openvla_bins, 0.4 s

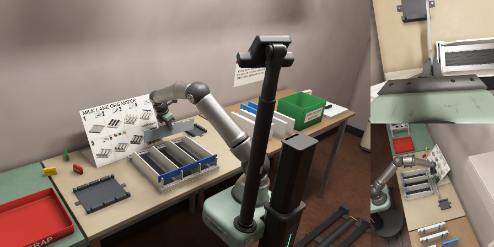R -85 24 1741, 29 71 64, 60 39 -70, 5. Base. Camera 917, 5 -89 -45

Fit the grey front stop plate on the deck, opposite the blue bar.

81 151 84 127 129 130 1 128 128 128
